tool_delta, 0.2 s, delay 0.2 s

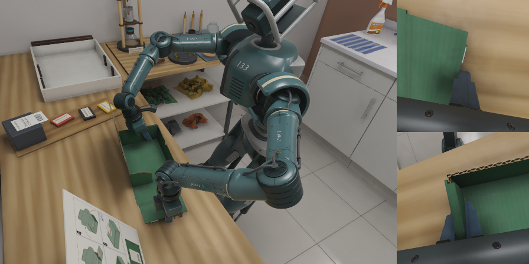R -157 772 886, 35 92 15, 39 0 -92, 9. L -38 781 506, 0 100 -1, 38 -1 -92, 0. Base. Camera 1614, 5 64 77, 100 -7 0

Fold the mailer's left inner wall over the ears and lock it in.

R498499516500510498499 L498494490524500501500 B500500500
